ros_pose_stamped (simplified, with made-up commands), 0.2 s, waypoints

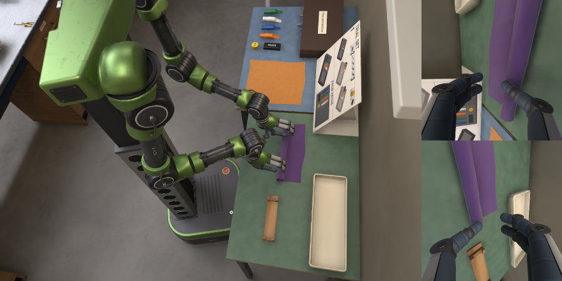R 416 -181 903, 63 -21 -75, 71 -24 66, 30, tips 0 -24 145, 12 23 147, -12 23 147. L 493 -10 877, 72 -24 -65, -62 21 -76, 30, tips 0 24 145, 12 -23 146, -12 -23 147. Base. Camera 306 -734 2207, -10 49 -87, 98 -10 -17
right_pose: {position: {x: 0.4156, y: -0.1808, z: 0.9025}, orientation: {x: 0.761, y: 0.544, z: 0.207, w: 0.288}}
right_gripper: {position: 0.0300}
right_thumb: {thumb_x: 0.0000, thumb_y: -0.0244, thumb_z: 0.1453}
right_index: {index_x: 0.0115, index_y: 0.0227, index_z: 0.1467}
right_middle: {middle_x: -0.0115, middle_y: 0.0228, middle_z: 0.1468}
left_pose: {position: {x: 0.4929, y: -0.0103, z: 0.8770}, orientation: {x: -0.531, y: 0.738, z: -0.339, w: 0.243}}
left_gripper: {position: 0.0302}
left_thumb: {thumb_x: 0.0000, thumb_y: 0.0242, thumb_z: 0.1453}
left_index: {index_x: 0.0115, index_y: -0.0231, index_z: 0.1465}
left_middle: {middle_x: -0.0115, middle_y: -0.0231, middle_z: 0.1467}
base: {forward: 0.0000, left: 0.0000, turn_left: 0.000}

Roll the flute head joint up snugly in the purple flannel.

right_pose: {position: {x: 0.4162, y: -0.1811, z: 0.9022}, orientation: {x: 0.761, y: 0.544, z: 0.207, w: 0.288}}
right_gripper: {position: 0.0296}
right_thumb: {thumb_x: 0.0000, thumb_y: -0.0249, thumb_z: 0.1458}
right_index: {index_x: 0.0115, index_y: 0.0231, index_z: 0.1468}
right_middle: {middle_x: -0.0115, middle_y: 0.0226, middle_z: 0.1468}
left_pose: {position: {x: 0.5129, y: -0.0171, z: 0.8703}, orientation: {x: -0.531, y: 0.738, z: -0.338, w: 0.243}}
left_gripper: {position: 0.0304}
left_thumb: {thumb_x: 0.0000, thumb_y: 0.0245, thumb_z: 0.1452}
left_index: {index_x: 0.0115, index_y: -0.0232, index_z: 0.1464}
left_middle: {middle_x: -0.0115, middle_y: -0.0233, middle_z: 0.1467}
base: {forward: -0.0001, left: 0.0000, turn_left: 0.000}
